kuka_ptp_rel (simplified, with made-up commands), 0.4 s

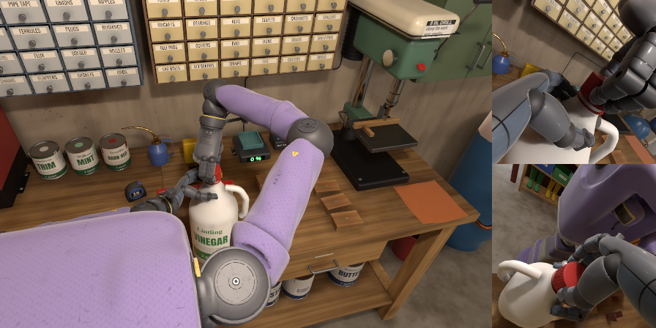R joints 114 46 -113 83 137 -100 -115, 427 -296 341, 6 -1 -100, -86 51 -5, 36, tips 17 14 106, 26 66 107, 7 66 107. L joints 62 -9 -86 81 -7 -39 150, 430 -288 284, 0 -97 -26, -100 0 -1, 61, tips 17 -3 106, 26 -80 107, 7 -80 107. Torso joints 506. Camera -219 -194 918, 73 -22 -64, -26 -97 4

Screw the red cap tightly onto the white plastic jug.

R: PTP_REL {A1 4.75, A2 10.03, A3 -3.17, A4 9.46, A5 0.16, A6 20.27, A7 32.57}
R: GRIP(21.7)
L: PTP_REL {A1 0.15, A2 0.03, A3 0.04, A4 0.09, A5 0.19, A6 -0.06, A7 -0.06}
L: GRIP(46.1)
SET_torso({t1 -1.1})
